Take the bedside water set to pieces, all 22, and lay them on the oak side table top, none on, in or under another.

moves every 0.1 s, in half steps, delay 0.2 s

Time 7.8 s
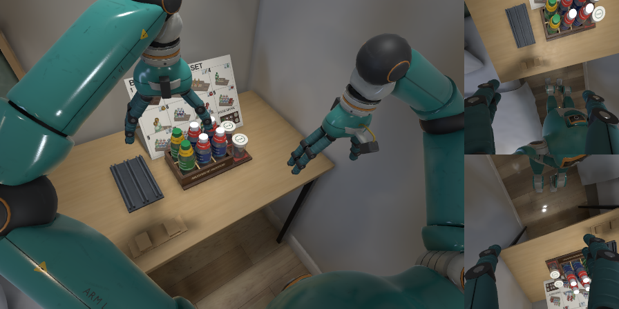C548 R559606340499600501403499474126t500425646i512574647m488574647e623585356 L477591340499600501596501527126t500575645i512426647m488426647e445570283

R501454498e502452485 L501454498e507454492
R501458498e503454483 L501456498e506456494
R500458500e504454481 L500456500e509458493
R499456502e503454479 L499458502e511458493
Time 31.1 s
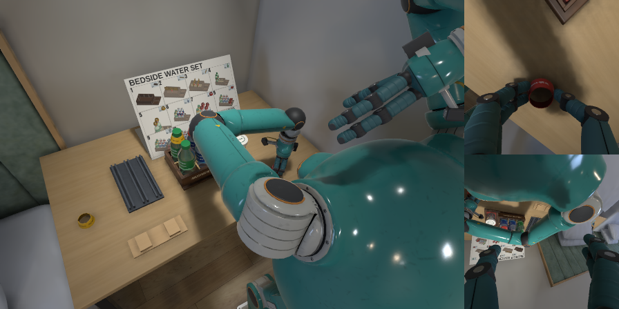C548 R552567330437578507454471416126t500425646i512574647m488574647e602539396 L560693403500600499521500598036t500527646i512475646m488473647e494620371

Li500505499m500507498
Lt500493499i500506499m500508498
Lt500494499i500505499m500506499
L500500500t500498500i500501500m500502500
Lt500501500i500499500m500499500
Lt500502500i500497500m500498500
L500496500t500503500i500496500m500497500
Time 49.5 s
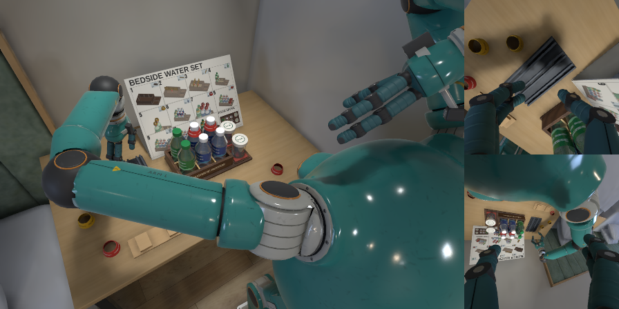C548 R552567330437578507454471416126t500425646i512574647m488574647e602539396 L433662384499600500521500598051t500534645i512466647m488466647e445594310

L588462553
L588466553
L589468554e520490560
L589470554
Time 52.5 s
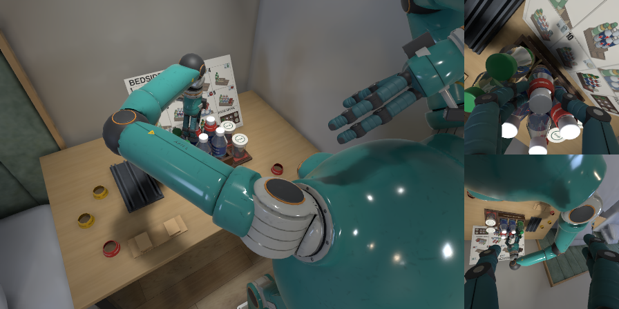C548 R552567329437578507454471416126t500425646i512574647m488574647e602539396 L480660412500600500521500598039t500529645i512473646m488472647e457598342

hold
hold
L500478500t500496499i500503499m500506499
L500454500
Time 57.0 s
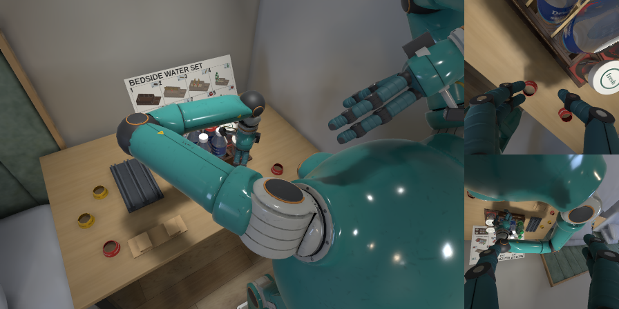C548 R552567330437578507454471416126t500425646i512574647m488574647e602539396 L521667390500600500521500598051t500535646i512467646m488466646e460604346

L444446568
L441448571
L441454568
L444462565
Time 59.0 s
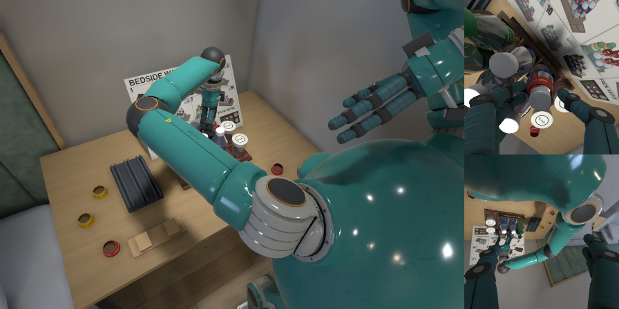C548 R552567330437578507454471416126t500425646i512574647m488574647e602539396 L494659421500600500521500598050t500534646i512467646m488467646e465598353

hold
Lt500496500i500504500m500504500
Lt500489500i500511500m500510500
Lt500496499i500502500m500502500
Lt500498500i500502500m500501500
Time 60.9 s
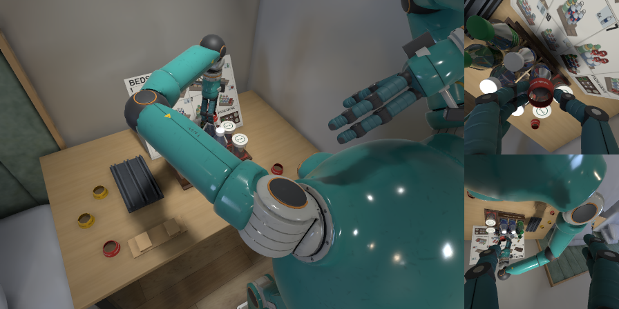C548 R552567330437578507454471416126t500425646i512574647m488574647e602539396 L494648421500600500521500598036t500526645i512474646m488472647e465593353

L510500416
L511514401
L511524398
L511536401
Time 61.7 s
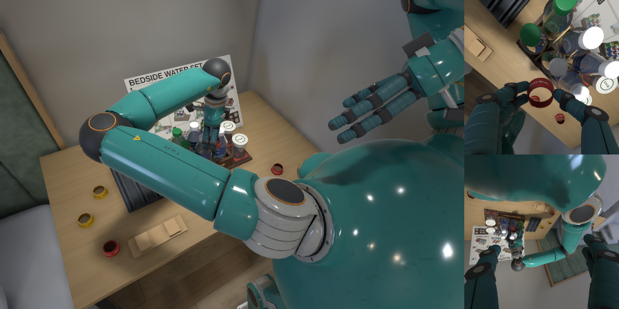C548 R552567330437578507454471416126t500425646i512574647m488574647e602539396 L498651388500600500521500598036t500526645i512474646m488472647e451592330

L508576428
L507584438
L506592447
L506592462
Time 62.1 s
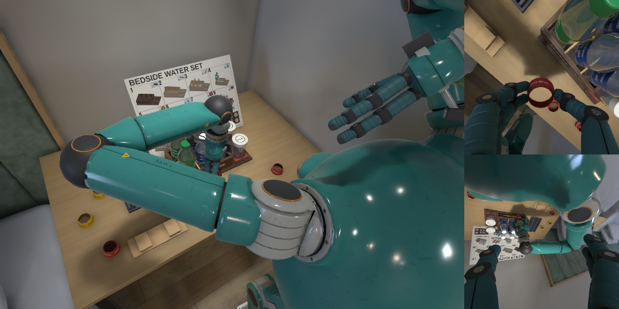C548 R552567330437578507454471416126t500425646i512574647m488574647e602539396 L500665370500600500521500598036t500526645i512474646m488472647e447596319

L505586474
L501570487
L500554494
L499538499
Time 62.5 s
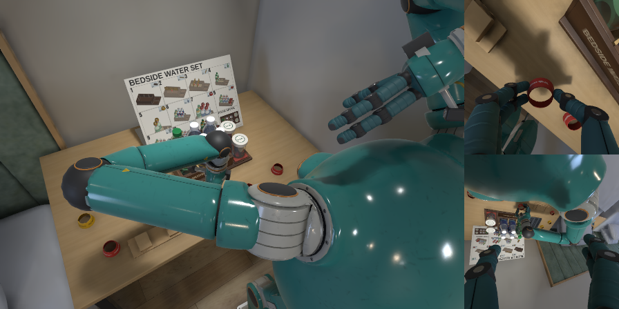C548 R552567330437578507454471416126t500425646i512574647m488574647e602539396 L502685361501600500521500598036t500526645i512474646m488472647e446606315

L500526500
L500512500
L500504500
hold
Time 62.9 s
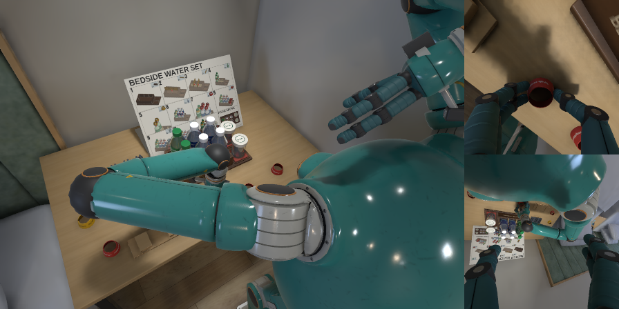C548 R552567330437578507454471416126t500425646i512574647m488574647e602539396 L502694360501600500521500598036t500526645i512474646m488472647e447612315

hold
L500500500t500496499i500503499m500504499
Lt500501500i500501500m500501500
Lt500502500i500499500m500499500
L500494500t500503500i500497500m500497500e499490504
L500472500t500503500i500496500m500496500e497476503
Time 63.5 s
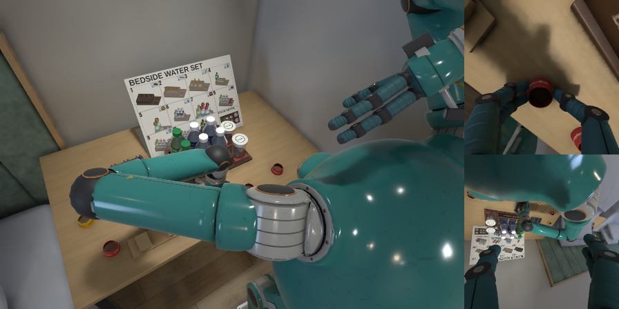C548 R552567330437578507454471416126t500425646i512574647m488574647e602539396 L502694360501600500521500598037t500527645i512473646m488472647e447612315

L499446501501498501500t500506500i500494500m500494500
L493428507m500497500
L485424516t500503500i500498500m500499500
L475420529m500501500
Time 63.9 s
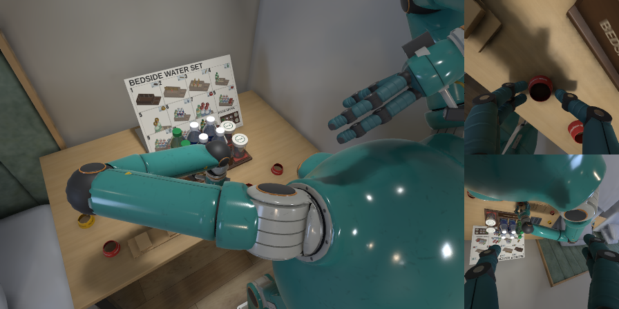C548 R552567330437578507454471416126t500425646i512574647m488574647e602539396 L502688361500600500520500598045t500531645i512469647m488468647e447608315

L467422541
L460424548t500496500i500503500m500503500
L455426551t500497500
L455430554t500497500
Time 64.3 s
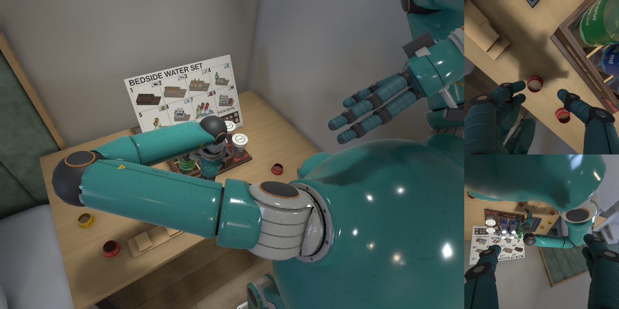C548 R552567330437578507454471416126t500425646i512574647m488574647e602539396 L497671366500600501520499598050t500534645i512467647m488467647e446598313

L453434555t500499500i500501500e506470517
L452440557t500501500
L453448555t500501500
L459460549
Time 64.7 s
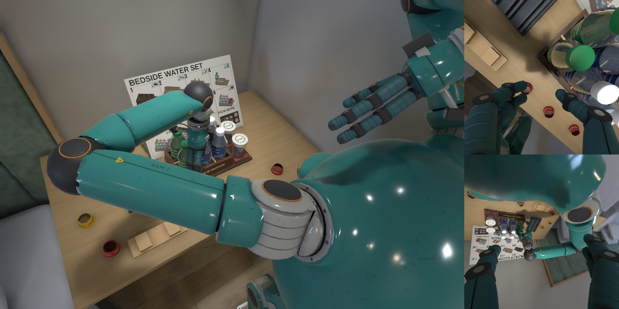C548 R552567330437578507454471416126t500425646i512574647m488574647e602539396 L487656378500600500520500598044t500531645i512469647m488469647e447591315

L464472541
L475490526
L486504515
L493508507
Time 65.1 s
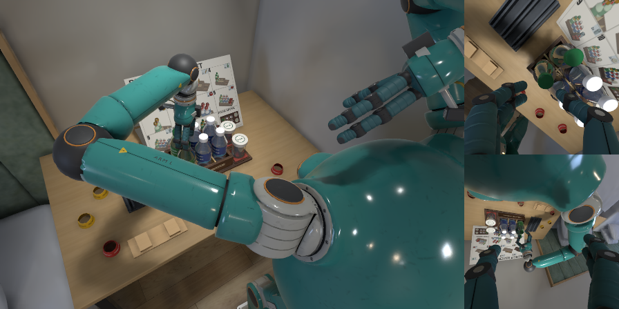C548 R552567330437578507454471416126t500425646i512574647m488574647e602539396 L477647388500600500520500598045t500531645i512469647m488469647e448588320

hold
hold
hold
L501516499t500498500i500502500m500502500
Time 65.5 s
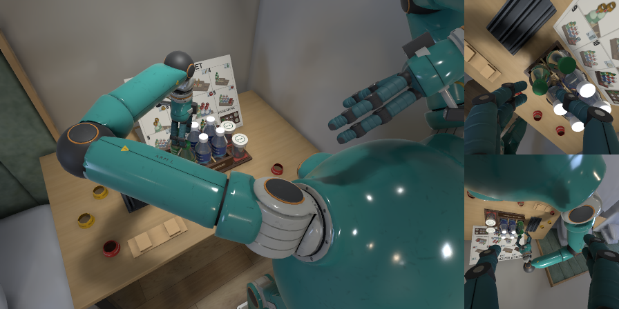C548 R552567330437578507454471416126t500425646i512574647m488574647e602539396 L475647390500600500520500598045t500531645i512469647m488469647e448589321

L501532499t500494499i500504499m500505499
L503538500t500497500i500502500m500503500
L501530501t500492498i500506499m500506499
L500518500t500502500i500500501m500499500
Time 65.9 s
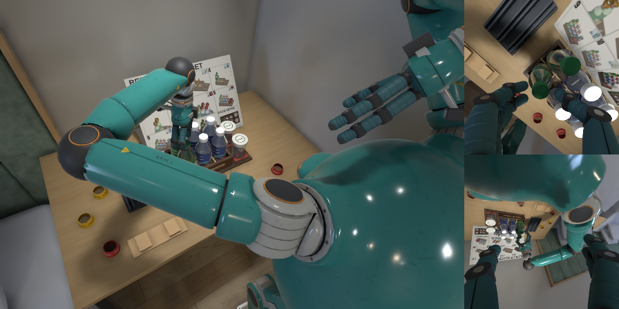C548 R552567330437578507454471416126t500425646i512574647m488574647e602539396 L476652390500600500520500598039t500528645i512472646m488472646e448590321

Lm500499500
Lt500504501
Lt500497501i500504500m500504500
Lt500489500i500512499m500511500
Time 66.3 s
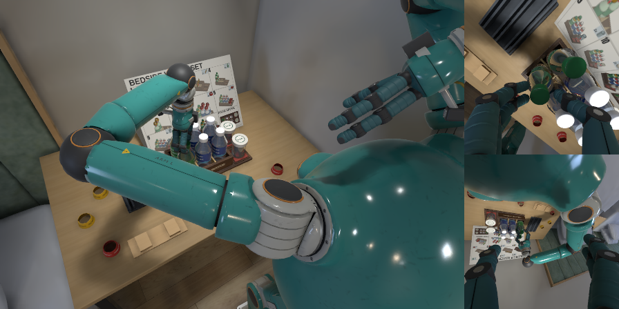C548 R552567330437578507454471416126t500425646i512574647m488574647e602539396 L476655390500600500520500598038t500528645i512473647m488473646e448592321

Lt500488500m500511500
Lt500497499i500503499m500502499
Lt500493497i500505498m500505498
Lt500485493i500511495m500512495
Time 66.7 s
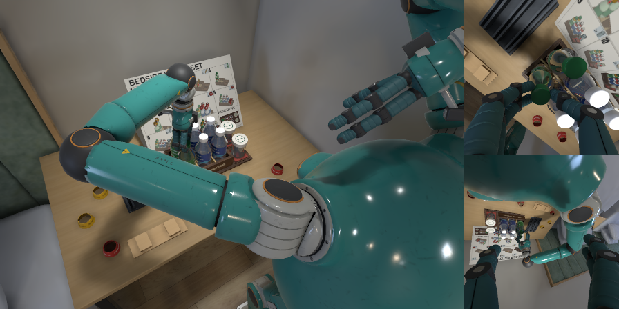C548 R552567330437578507454471416126t500425646i512574647m488574647e602539396 L476655390500600500520500598024t500521645i512481646m488479646e448592321

Lt500482492i500515495m500515495
Li500514495
Lt500482493i500515495m500515495
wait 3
L500470500
L500442500499502499500
L500424500
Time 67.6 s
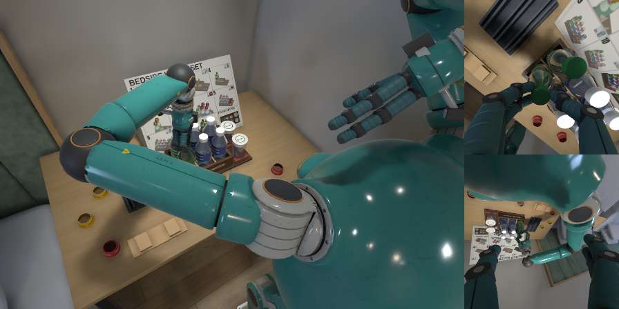C548 R552567330437578507454471416126t500425646i512574647m488574647e602539396 L476655390500600500520500598020t500519644i512482646m488481646e448592321

L500424497
L488440489
L474466475
L453484456
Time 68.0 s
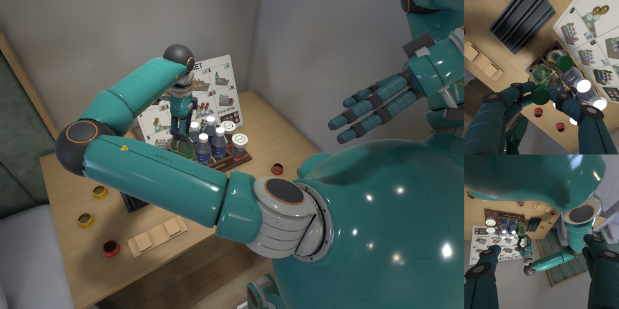C548 R552567330437578507454471416126t500425646i512574647m488574647e602539396 L476641390500600500521500598020t500519644i512482646m488481646e448587321

L437492441e491480425
L429500430e493480414
L426504427e499478414
L424512429
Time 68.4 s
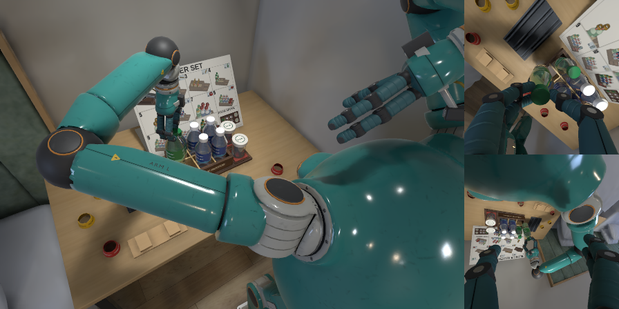C548 R552567330437578507454471416126t500425646i512574647m488574647e602539396 L466636382500600500521500598020t500519644i512482646m488481646e447583310

L426510430
L426516430499500501500
L426516430
L426518430
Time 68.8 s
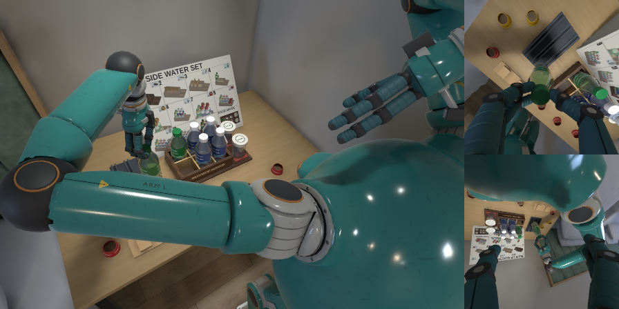C548 R552567330437578507454471416126t500425646i512574647m488574647e602539396 L450639366501600500521500598020t500519644i512482646m488481646e447579291

L426522430
L430526431
L430530434
L436534440
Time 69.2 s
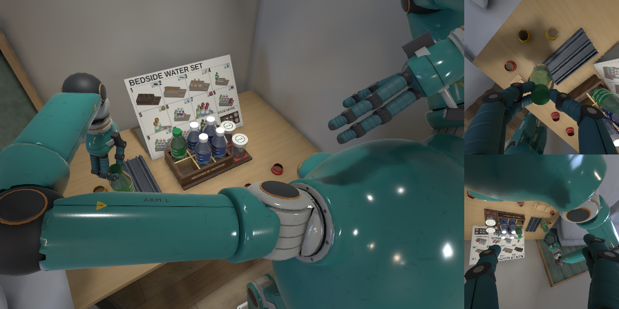C548 R552567330437578507454471416126t500425646i512574647m488574647e602539396 L434643350500600499521501598020t500519644i512482646m488481646e451575278

L446536449
L464536466
L480534481
L491528492
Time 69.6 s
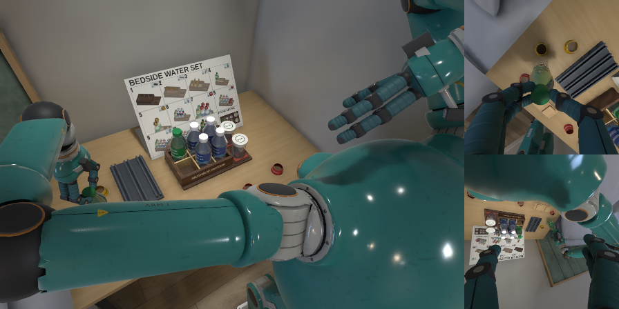C548 R552567330437578507454471416126t500425646i512574647m488574647e602539396 L421651337501600499521501598020t500519644i512482646m488481646e453573273

L497520497
hold
L503502500
L501498501501500501500
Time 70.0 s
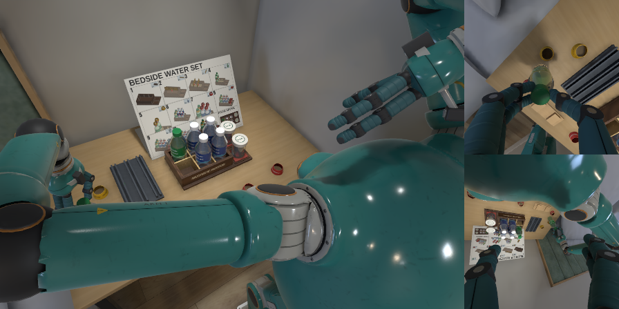C548 R552567330437578507454471416126t500425646i512574647m488574647e602539396 L418657334500600499521501598020t500519644i512482646m488481646e453574274

hold
hold
L501504499t500486494i500511496m500512496
L501506499t500495499i500504499m500504499
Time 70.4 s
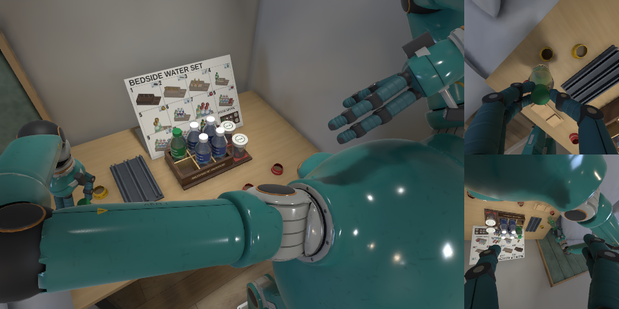C548 R552567330437578507454471416126t500425646i512574647m488574647e602539396 L418658334500600500521500598020t500519644i512482646m488481646e453574273

Lt500501500i500499500m500499500
L500500500t500502500i500498500m500498500
L500476500t500503500i500497500m500497500
L503450503501500499500t500504500i500496500m500496500
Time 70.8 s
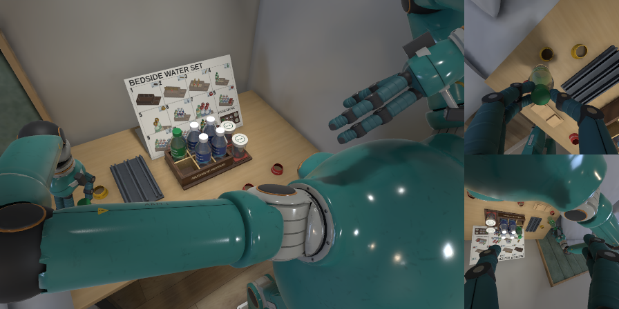C548 R552567330437578507454471416126t500425646i512574647m488574647e602539396 L418658334499600500521500598022t500520645i512482646m488480646e453574273

L513446510t500509500i500491500m500492500
L528458523
L549468544i500494500
L568472562m500497500
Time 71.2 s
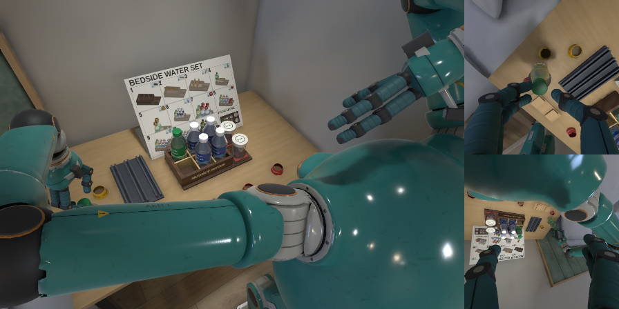C548 R552567329437578507454471416126t500425646i512574647m488574647e602539396 L419650335500600500521500598032t500525645i512477646m488476646e454572272

L578476571
L581482571
L583486573
L583490573e482520563
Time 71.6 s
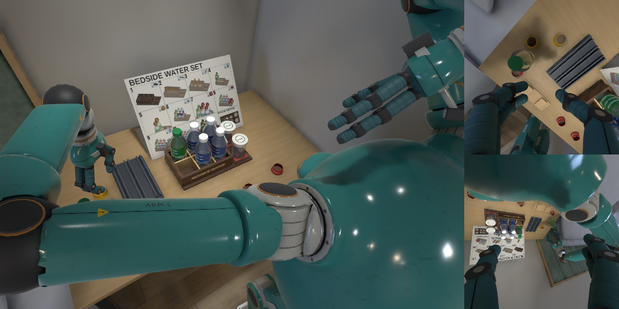C548 R552567330437578507454471416126t500425646i512574647m488574647e602539396 L432644347500600500521500598043t500531645i512471646m488470646e452574276

L581492574
L581492574
L584496574
L583498573
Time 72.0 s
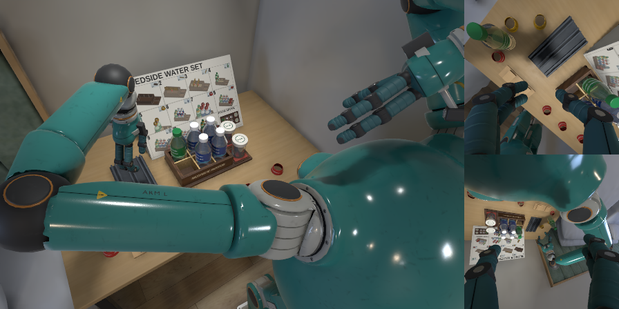C548 R552567330437578507454471416126t500425646i512574647m488574647e602539397 L450641363500600500521500598043t500531645i512471646m488470646e448579289

L583500573
L581502574
L581506574e517516599
L578510568499500499500e522512593
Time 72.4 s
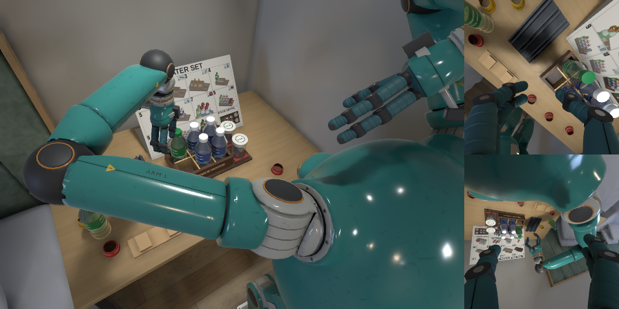C548 R552567330437578507454471416126t500425646i512574647m488574647e602539396 L468641379500600500521500598043t500531645i512471646m488470646e446585308

L568514559
L554520548
L533522532
L517522516
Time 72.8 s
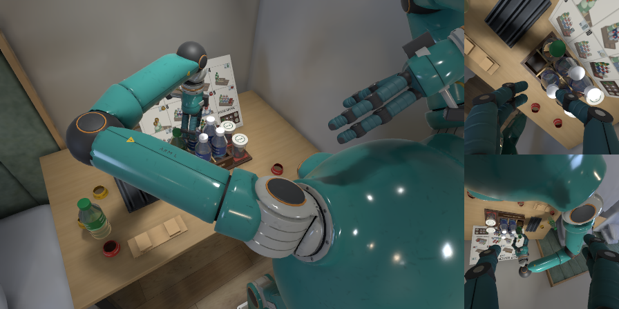C548 R552567330437578507454471416126t500425646i512574647m488574647e602539396 L484643394500600499521501598043t500531645i512471646m488470646e451588328

L507514504
hold
L500500500
hold
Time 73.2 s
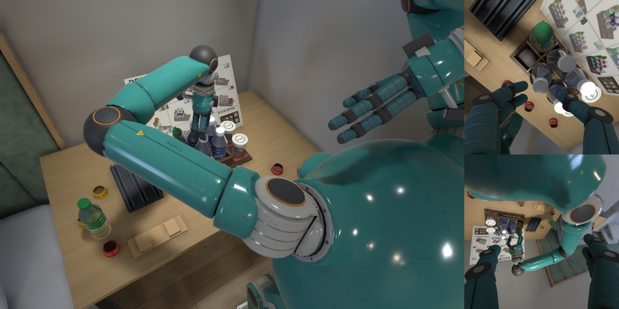C548 R552567330437578507454471416126t500425646i512574647m488574647e602539396 L489647399500600500521500598043t500531645i512471646m488470646e453591334

L500504500
L499518501t500497500i500502500m500502500
L499534501501498501500t500498500i500501500
L499538501t500496500i500503500m500503500
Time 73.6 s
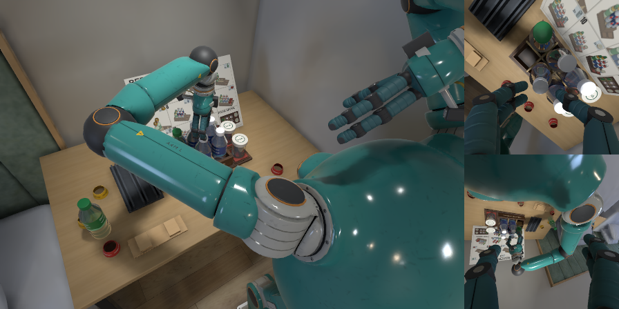C548 R552567330437578507454471416126t500425646i512574647m488574647e602539396 L489648399500600500521500598043t500531645i512471646m488470646e453591334

L499530501t500500501i500500501m500501500
L499516501
L501506501
hold
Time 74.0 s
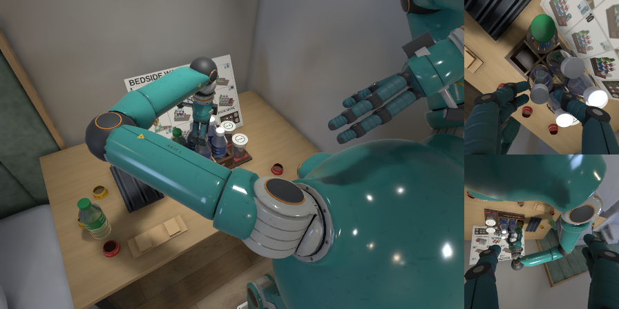C548 R552567330437578507454471416126t500425646i512574647m488574647e602539396 L489655399500600500520500598039t500528645i512472647m488472646e453594334

L500500500t500495500i500505500m500503501
Lt500487500i500513500m500511501
Lm500512500
Lt500494500i500506500m500506500
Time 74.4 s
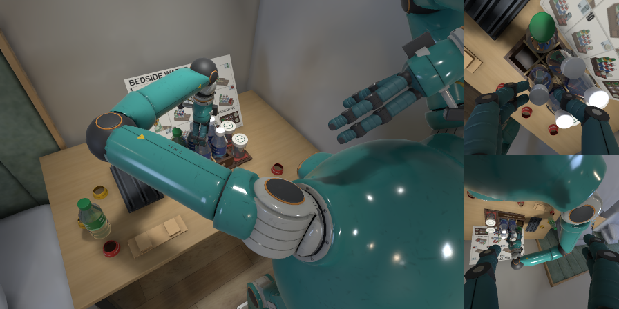C548 R552567330437578507454471416126t500425646i512574647m488574647e602539396 L489655400500600500520500598035t500526646i512474647m488474647e453595334

Lt500496498i500503498m500504498
Lt500488494i500508496m500509496
Lt500482492i500513495m500514495
Lt500480492i500514495m500516495
Lt500486494i500511496m500512496
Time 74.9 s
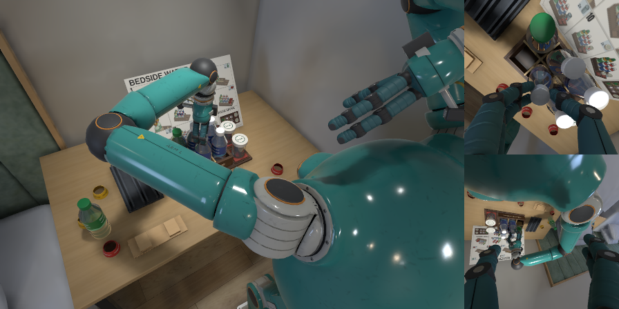C548 R552567330437578507454471416126t500425646i512574647m488574647e602539396 L489655399500600500520500598021t500519646i512481647m488479647e453595334

hold
hold
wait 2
L500496500
hold
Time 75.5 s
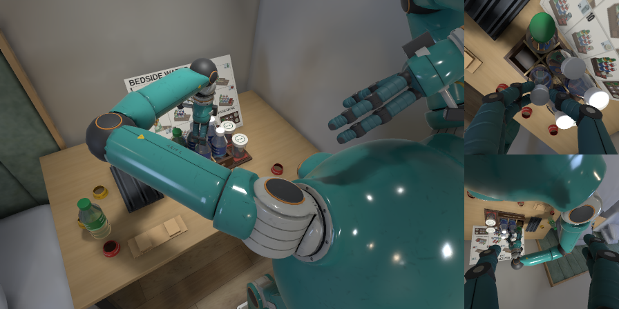C548 R552567330437578507454471416126t500425646i512574647m488574647e602539396 L489655399500600500520500598020t500518645i512482646m488480647e453595334

hold
hold
L501470499
L501442499499500499500
L500426500
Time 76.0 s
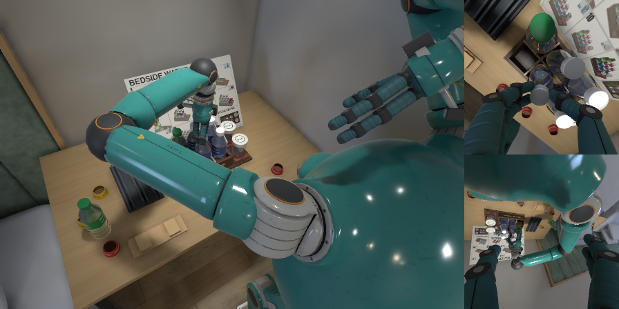C548 R552567330437578507454471416126t500425646i512574647m488574647e602539396 L489655400500600500520500598020t500518645i512482646m488480647e453595334

L497424497t500484493i500513496m500514495
L490440488t500482492i500514495m500516494
L478464474t500480491i500516494m500518493
L459484453
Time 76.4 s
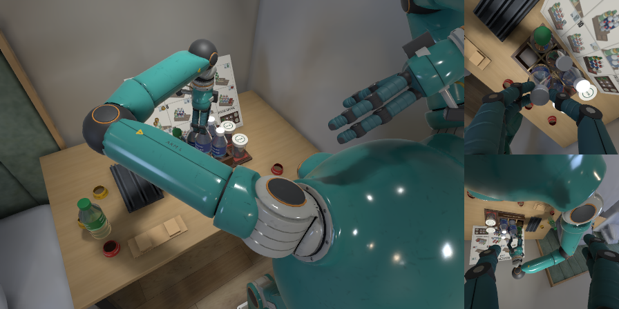C548 R552567330437578507454471416126t500425646i512574647m488574647e602539396 L489641399500600500520500598020t500518645i512482646m488480647e453588334

L441492434
L434502424
L433506423
L433510423500500500500
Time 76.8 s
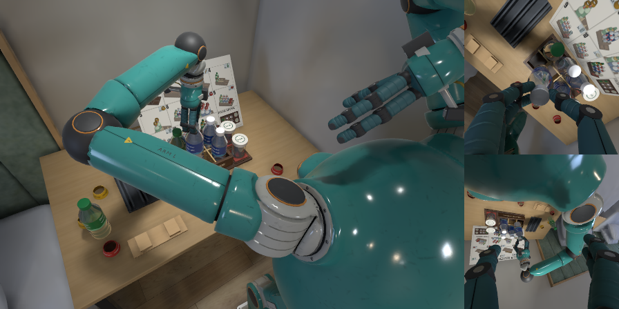C548 R552567330437578507454471416126t500425646i512574647m488574647e602539396 L481636390500600500520500598020t500518645i512482646m488480647e449585322

L434512424
L433514423
L433516423
L434520424
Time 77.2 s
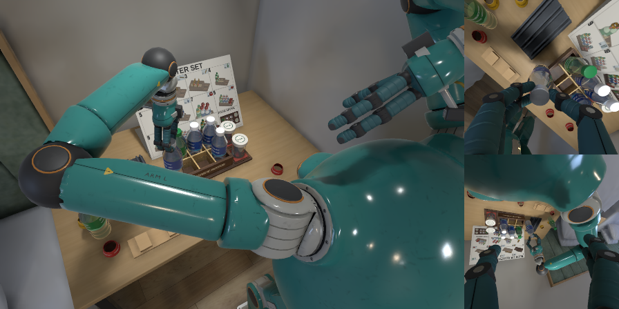C548 R552567330437578507454471416126t500425646i512574647m488574647e602539396 L466639373500600500520500598020t500518645i512482646m488480646e446582301

L434524424
L433526426
L436528428
L443534435
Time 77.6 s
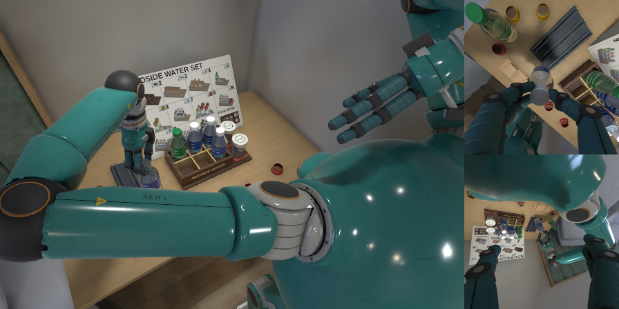C548 R552567330437578507454471416126t500425646i512574647m488574647e602539396 L452643356500600500520500598020t500518645i512482646m488480646e450577282

L452536446
L466536463
L482534478
L493528490
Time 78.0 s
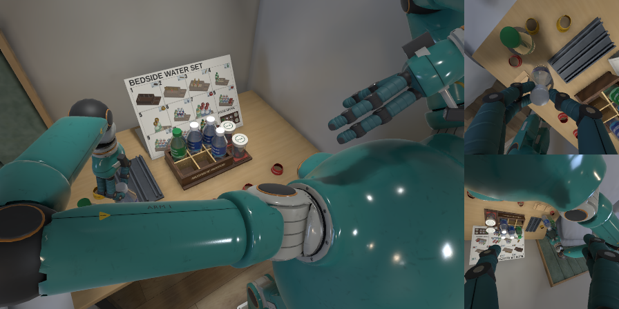C548 R552567330437578507454471416126t500425646i512574647m488574647e602539396 L439651342501600500520500598020t500518645i512482646m488480646e454572272

L497520497
L500510500
hold
hold
